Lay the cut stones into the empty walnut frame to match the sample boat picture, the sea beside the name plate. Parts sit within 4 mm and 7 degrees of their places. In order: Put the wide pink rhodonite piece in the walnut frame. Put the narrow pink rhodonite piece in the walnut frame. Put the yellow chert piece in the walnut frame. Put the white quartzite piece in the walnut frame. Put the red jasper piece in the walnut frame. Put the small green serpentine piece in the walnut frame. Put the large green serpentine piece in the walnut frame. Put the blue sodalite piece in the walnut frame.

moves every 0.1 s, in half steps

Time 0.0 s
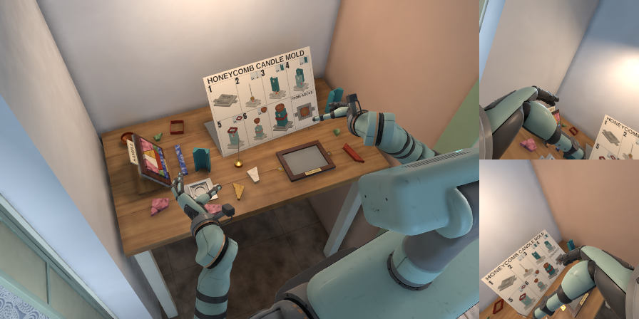C552 R560675431423548542559528576081t513490603i518589604m503590605e631699404 L478686381521528594596512475081t513510603i518411604m503411605e487726278

R501498498 L501498498
hold
R498498499501502503500
R496500500498504508500e496506495
R492504502498506512500e495510493
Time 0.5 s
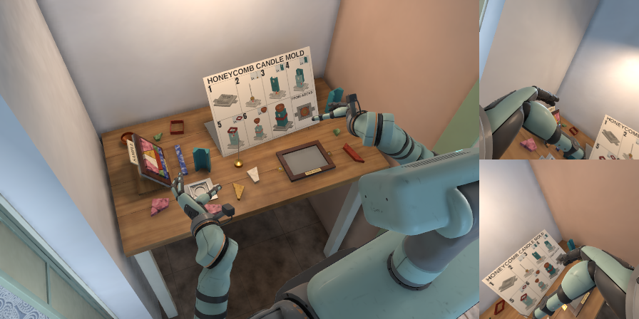C552 R560676432423546543559530575081t513490603i518589604m503590605e631700403 L478686381521528594596512475081t513510603i518411604m503411605e487726278

R488508505498510517500e492516489
R483510506496512523500e490522485
R478512506495512529500e487526482
R475516504495514534500e487530477
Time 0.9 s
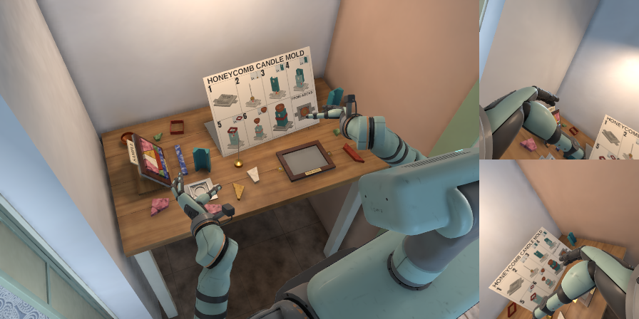C552 R556678433419534548559542569081t513490603i518589604m503590605e629704400 L478686381521528594596512475081t513510603i518411604m503411605e487726278

R469518503492514539500e483532472
R462520499490514547500e482534467
R458522497489514553500e482538463
R453522495486512559500e481538460
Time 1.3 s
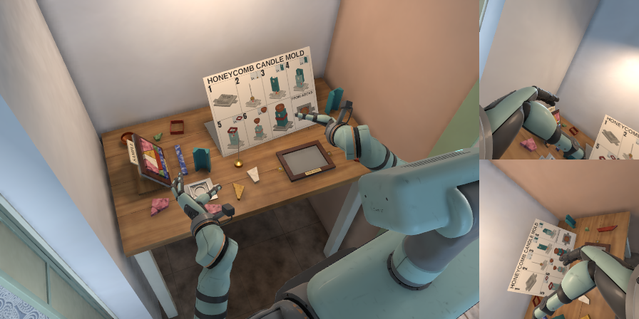C552 R547682434418510556548565559081t513490603i518589604m503590605e625711394 L478686381521528594596512475081t513510603i518411604m503411605e487726278

R446522491485510565500e480538457
R440518490486506570500e480536453
R438506493496500569500e483532456
R441490499512492557500e490524465
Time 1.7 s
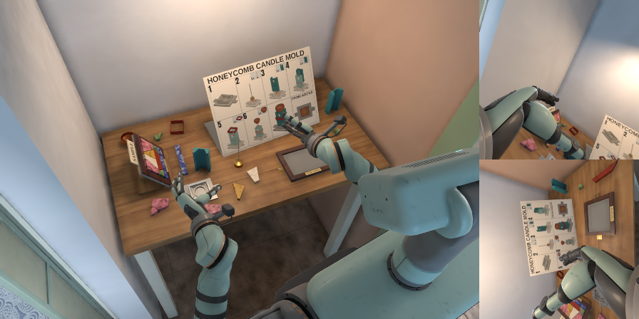C552 R534685433424475560511586550081t513490603i518589604m503590605e620719385 L478686381521528594596512475081t513510603i518411604m503411605e487726278

R450476504533484539500e496514477
R459462505553480520500e506506489
R463460500570478502500e511500501
R466466491581476490500e516494509
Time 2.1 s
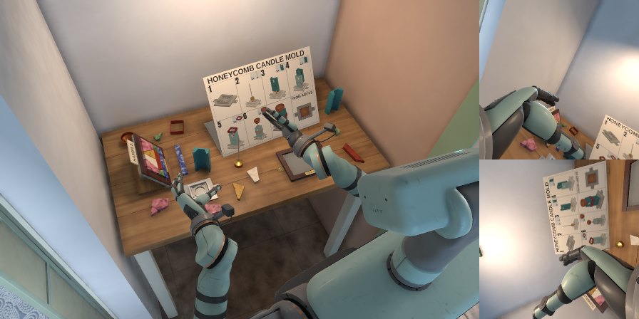C552 R523677434424445534489563577081t513490603i518589604m503590605e620720382 L478686381521528594596512475081t513510603i518411604m503411605e487726278

R469478478585472483500e518492512
R468496467584470476500e517490514
R470518456581468474500 L502496496
R475540450577464472500
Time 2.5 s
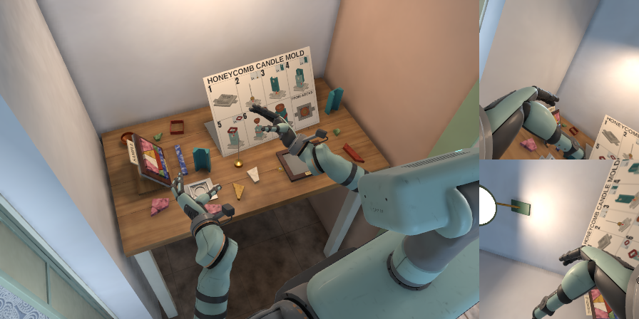C552 R515677425414452482474511596081t513490603i518589604m503590605e622719384 L478686381521528594596512475081t513510603i518411604m503411605e487726278

R484558450572462469500
R494572453564462467500
R504582456558462466500e515486518
R513586464553464465500e510488515
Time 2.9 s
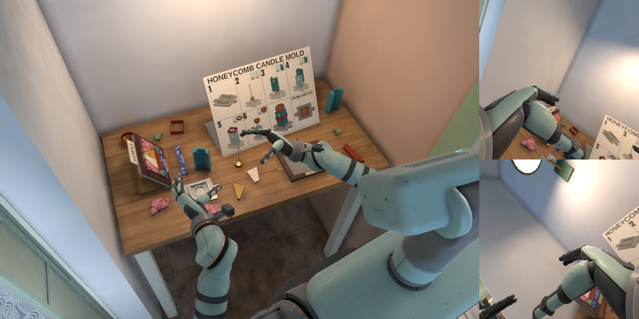C552 R513694413418490443446477581081t513490603i518589604m503590605e625717387 L478686381521528594596512475081t513510603i518411604m503411605e487726278

R522588469548466467500e510488515
R528584474540468469500e510488515
R533578482534470471500e507490513
R535568487531472473500e505490512
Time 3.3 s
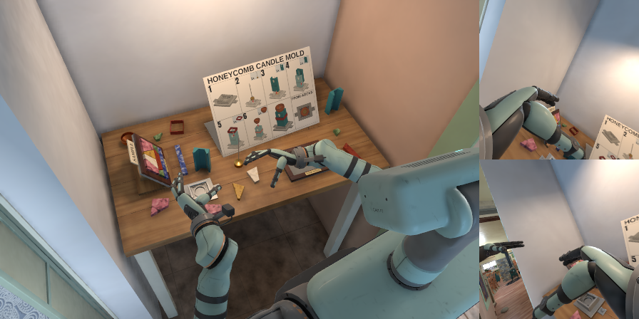C552 R519714407436526428423470557081t513490603i518589604m503590605e627715389 L478686381521528594596512475081t513510603i518411604m503411605e487726278

R532556492523476479500e505492512
R528542495519482483500e504492509
R523530496514488487500e503494506
R514516499509492491500e502496505
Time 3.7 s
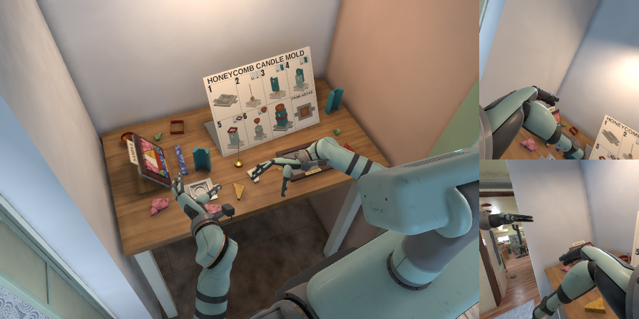C552 R525725405451544425413474542081t513490603i518589604m503590605e628714390 L478686381521528594596512475081t513510603i518411604m503411605e487726278

R507506499e498498504
hold
R501496498
hold
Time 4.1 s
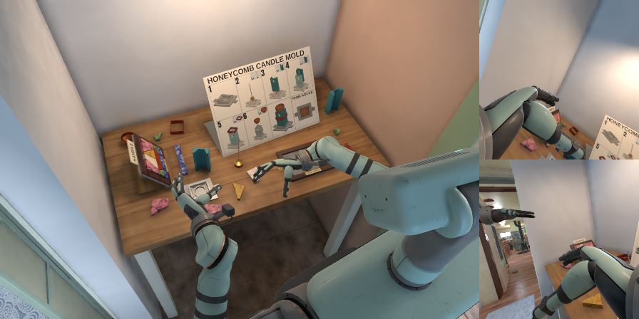C552 R526727405453546425412475540081t513490603i518589604m503590605e628714390 L478686381521528594596512475081t513510603i518411604m503411605e487726278

hold
hold
R501496498
R502494496
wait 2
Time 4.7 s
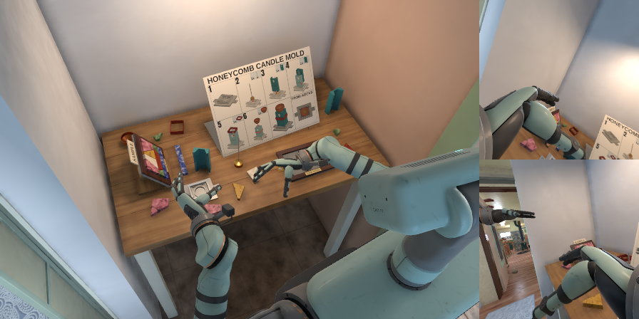C552 R526726405453546425412475540081t513490603i518589604m503590605e628714390 L478686381521528594596512475081t513510603i518411604m503411605e487726278

hold
B501502505
B502505517
B503509533
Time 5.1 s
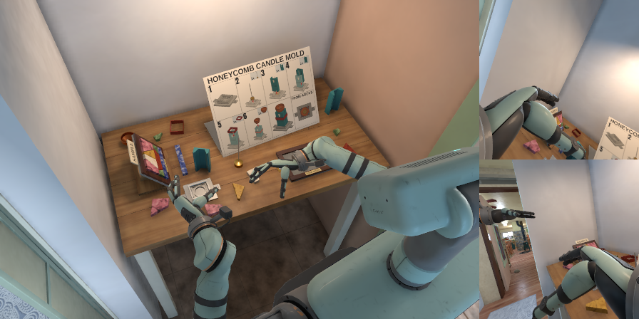C552 R522726404455546423411475537081t513490603i518589604m503590605e625714391 L475686378518528594597512478081t513510603i518411604m503411605e487726276

B504514547
R494496494 B506518557
B507520564
L497498496 B507521569
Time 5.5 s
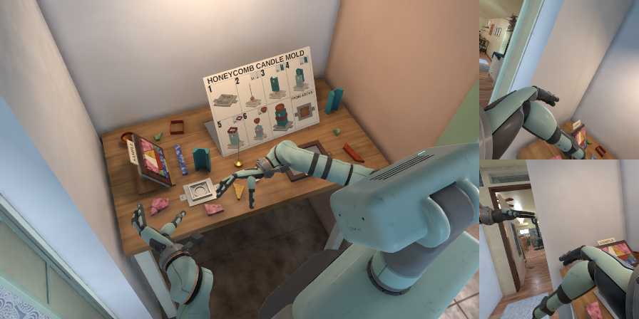C552 R497726391470546416405475520081t513490603i518589604m503590605e603714398 L455686357501528596599511496081t513510603i518411604m503411605e486726261

B506521570
B506519566
B506517558
B505514547
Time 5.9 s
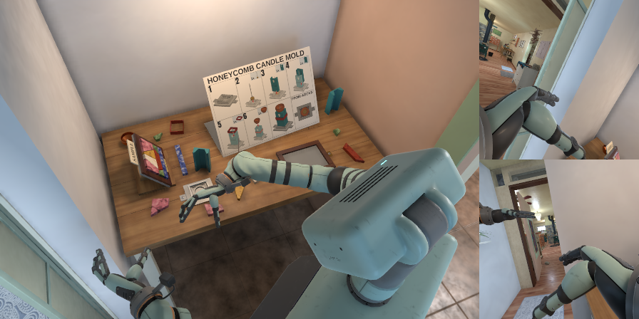C552 R474726374487546412403475502081t513490603i518589604m503590605e577714401 L440686332483528595598511515081t513510603i518411604m503411605e488726243

B503510534
B502506518
hold
hold
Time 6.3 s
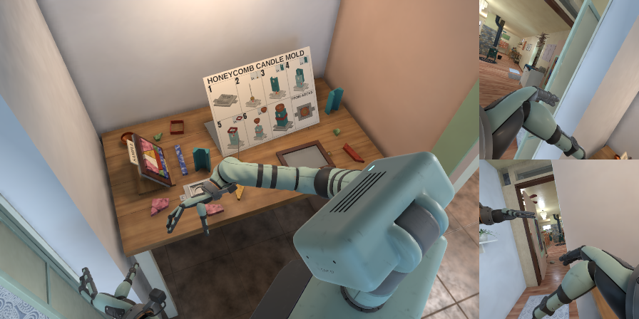C552 R469726369491546412403475497081t513490603i518589604m503590605e567714400 L436686325478528594597511519081t513510603i518411604m503411605e490726238

hold
hold
hold
hold
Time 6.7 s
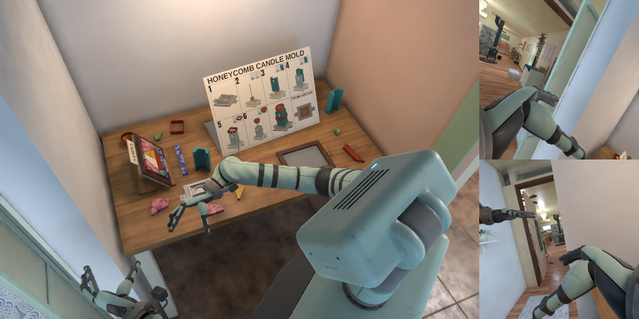C552 R469726369491546412403475497081t513490603i518589604m503590605e567714400 L437686326478528594597512519081t513510603i518411604m503411605e490726238

hold
hold
hold
hold
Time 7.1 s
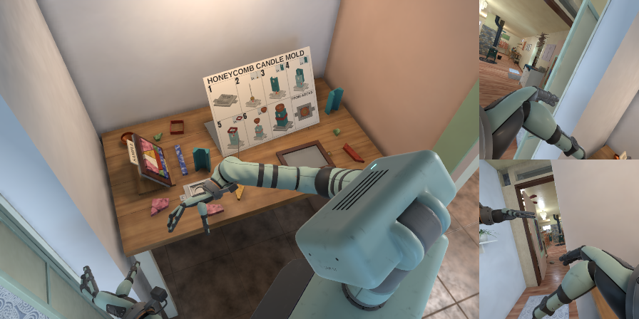C552 R469726369491546412403475497081t513490603i518589604m503590605e567714400 L437686326478528594597512519081t513510603i518411604m503411605e490726238

Ri499500500m500494500
Ri498500500m500472495
Ri496500500m501453477
Ri496500500m502455463
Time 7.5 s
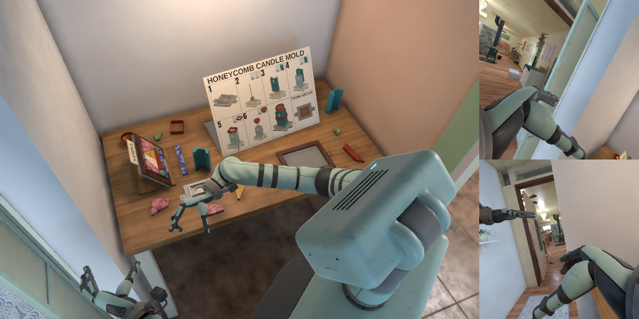C552 R469726369491546412403475497074t513490603i516589604m503563600e567714400 L437686326478528594597512519081t513510603i518411604m503411605e490726238

Rm502473465
hold
hold
Rm500500495
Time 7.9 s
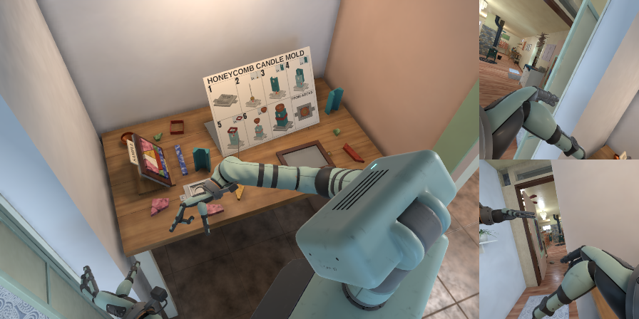C552 R469726369491546412403475497060t513489603i513588604m505537566e567714400 L437686326478528594597512519081t513510603i518411604m503411605e490726238

R500498500502500501500t500502501i500497501
R497500505510502499500t500504501i500495501
R491502511523506496500t500504501
R485506519532508495500t500505501i500496500
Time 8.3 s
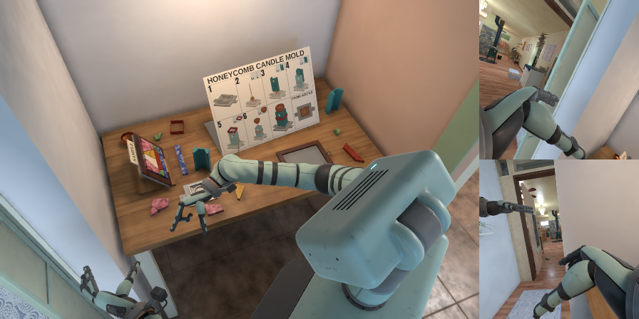C552 R467728371489556418403477497054t513493604i513581606m505537562e567712402 L437686326478528594597512519081t513510603i518411604m503411605e490726238

R480510528539508496500
R474514536544508495500t500503500
R469518540550510493500t500501501i500504499
R465520542553510495500t500510502i500495501m500500499
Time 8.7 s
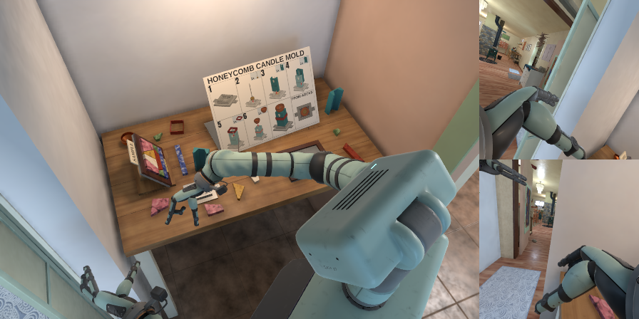C552 R461733380487580442402482497049t513496605i513578607m505537562e563706408 L437686326478528594597512519081t513510603i518411604m503411605e490726238

R464520544553508495500t500499499i500505498m500499500
R464520544553508495500t500506501i500499500
R463520546553508495500t501522500i501481500m500500498
R463522546554506493500t500497499i500506498m500501500
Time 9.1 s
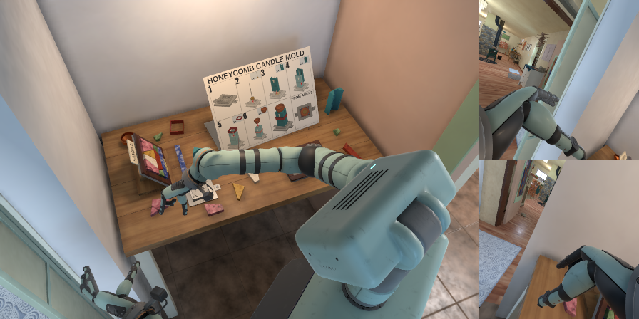C552 R452738392488597478401487496030t513509607i514566608m505537561e555701410 L437686326478528594597512519081t513510603i518411604m503411605e490726238

R462524545554506493500t500501500i500504499m500501500
R462524545553506495500t500499498i499507498m500500501
R462524543553504495500t499503498i499499497
R463524542553502495500t499497498i499503497
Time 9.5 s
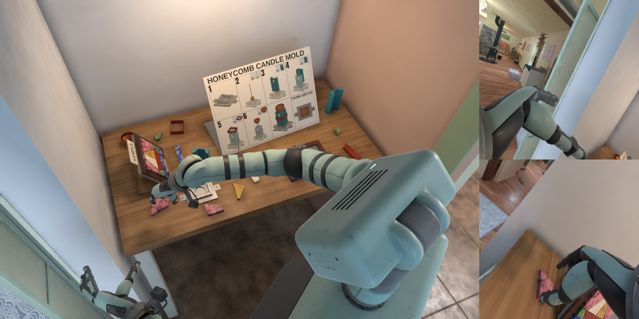C552 R444745403493598518400493495033t513508605i513570606m505537562e544698406 L436686326478528594597512519081t513510603i518411604m503411605e490726238

R467524539550502496500t500489499i500511498
R473524533546502496500t500490500
R479524525539502496500
R487524516529500498500
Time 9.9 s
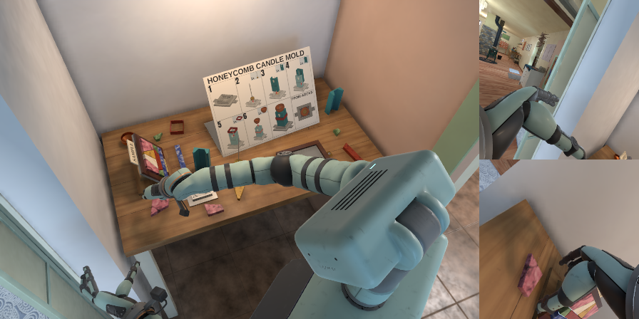C552 R438750411496588547400498495049t513498605i513581605m505537562e535697400 L436686326478528594597512519081t513510603i518411604m503411605e490726238

R493524508521500500500
R499514502512500500500
hold
R503498499
hold
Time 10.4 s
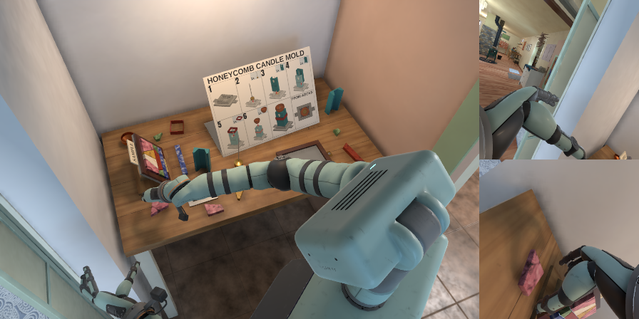C552 R437753412496585553400499495049t513498605i513581605m505537562e533698397 L436686326478528594597512519081t513510603i518411604m503411605e490726238

R503502499
R501520498
R500540500
R502544501
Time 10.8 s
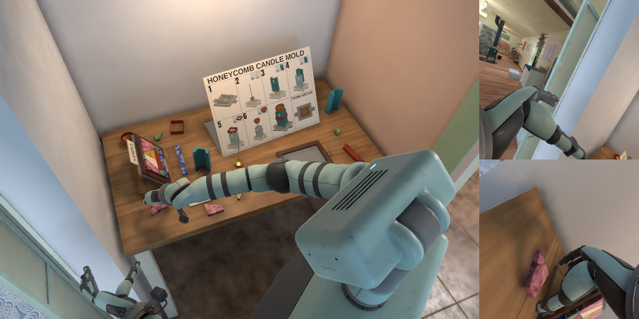C552 R437758412496585553400499495049t513498605i513581605m505537562e532699395 L437686326478528594597512519081t513510603i518411604m503411605e490726238

R502536501t500502500i500497500
R503524499t500503501i500495501
R503516499t500501500i500498500
R503508499t500503500i500496500
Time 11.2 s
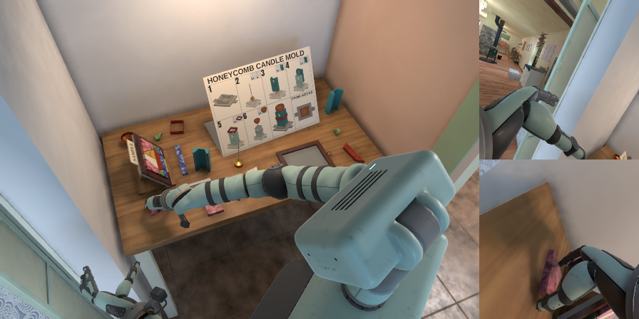C552 R437765413496585553400499495045t513499605i513578606m505537562e530700391 L436686326478528594597512519081t513510603i518411604m503411605e490726238

R503500499t500508500i500492500m500500498
Rt500499500i500501500m500500501
Rt500502500i500497500m500499500
Rt500506500i500493500m500500499
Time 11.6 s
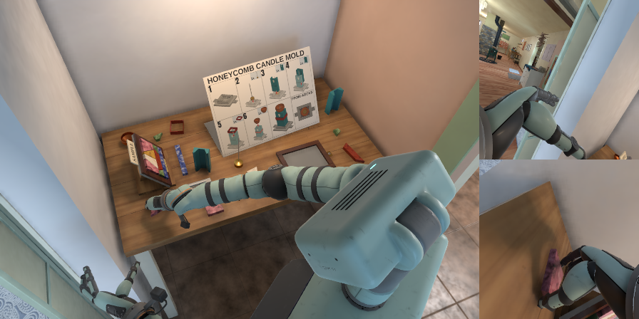C552 R437765413496585553400499495042t513502605i513575606m505537562e530700391 L436686326478528594597512519081t513510603i518411604m503411605e490726238

Rt501513500i501486500m500500497
Rt501513499i501487499m500500497
Rt501513499i501488499m500500497
Rt501513499m500500497
Rt501514499i501487498
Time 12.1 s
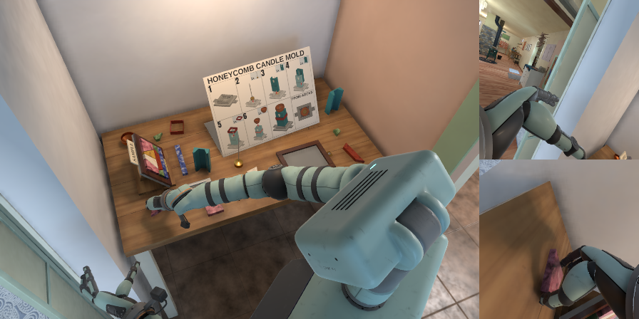C552 R437765413496585553400499495034t513506605i513569606m505537557e530700391 L436686326478528594597512519081t513510603i518411604m503411605e490726238

Rm500500497
hold
hold
R506470501500502500500i500487499m500500498
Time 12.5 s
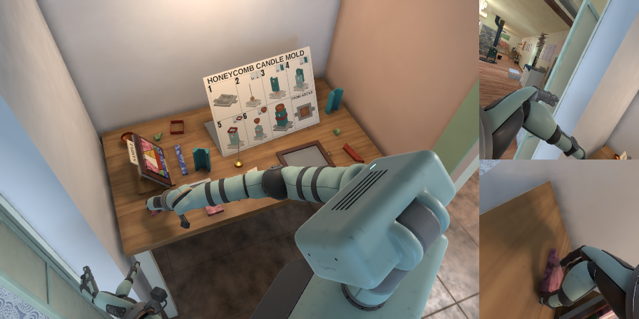C552 R437765413496585553400499495034t513506605i514569605m505537555e530700391 L436686326478528594597512519081t513510603i518411604m503411605e490726238

R518446505499506502500
R544442515499512502500
R571446528500518500500
R596456537498522499500t500513499m500501499
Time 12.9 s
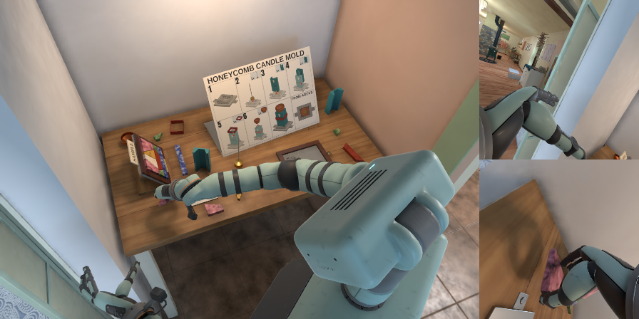C552 R448753417501585553400498505034t513507605i513569605m505537554e541703400 L436686326478528594597512519081t513510603i518411604m503411605e490726238

R609468542500524500500e590516543
R616478546500526500500
R618484547500526500500
R618488547498526499500
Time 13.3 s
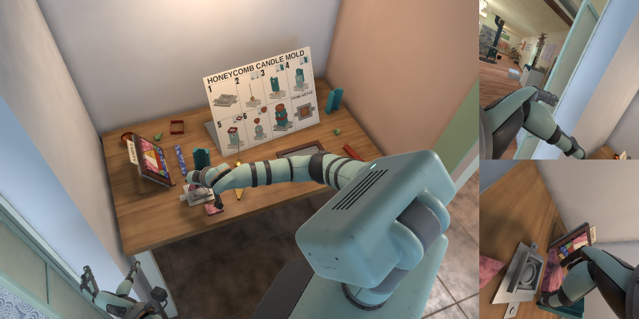C552 R473749427510585551403498523034t513507605i513569605m505538553e562706408 L437686326478528594597512519081t513510603i518411604m503411605e490726238

R618492547499526497500
R619494545501528498500
R619494545500528500500e591490509
R618494547500528500500e587482507
